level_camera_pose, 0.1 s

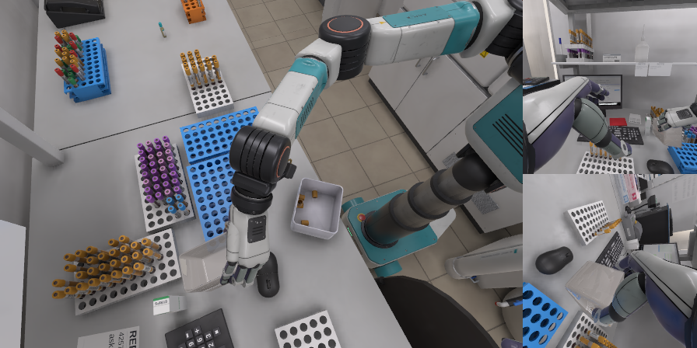R -54 507 78, -50 86 -9, 33 9 -94, 72, tips 15 4 122, 21 93 122, 4 89 123, -13 87 119, -28 88 105. L 237 310 -88, -72 63 30, 64 41 65, 93, tips 15 10 122, 21 -103 119, 4 -105 123, -13 -106 119, -28 -101 98. Camera 700, -1 90 44, 100 1 0
R486627270450586491533509406072t500500500i500500500m500500500r500500500l500500500 L559578228428563530564541565093t500500500i500500500m500500500r500500500l500500500

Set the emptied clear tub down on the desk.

R484635267429569486533515407057t501532495i500489501m500490499r500496500
